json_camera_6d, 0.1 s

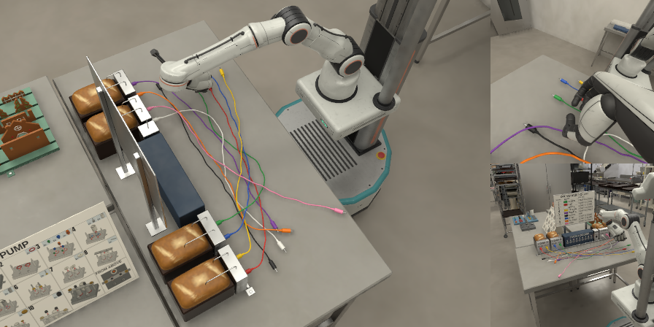R -220 -294 1928, -33 25 91, 75 -51 41, 10, tips 24 44 155, 25 89 157, 9 62 105, -14 57 94, -30 55 85. Base. Camera 1583, 4 -51 -86
{"arm": {"position": [-0.220, -0.294, 1.928], "rotation": [-0.566, -0.825, 0.018, 0.755, -0.509, 0.415], "gripper": 0.010, "thumb": [0.024, 0.044, 0.155], "index": [0.025, 0.089, 0.157], "middle": [0.009, 0.062, 0.105], "ring": [-0.014, 0.057, 0.094], "little": [-0.030, 0.055, 0.085]}, "base": [0.000, 0.000, 0.000]}

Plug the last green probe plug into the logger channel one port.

{"arm": {"position": [-0.221, -0.313, 1.949], "rotation": [-0.459, -0.888, 0.022, 0.844, -0.429, 0.321], "gripper": 0.010, "thumb": [0.024, 0.044, 0.155], "index": [0.025, 0.089, 0.157], "middle": [0.009, 0.061, 0.105], "ring": [-0.014, 0.057, 0.094], "little": [-0.030, 0.055, 0.085]}, "base": [0.000, 0.000, 0.000]}
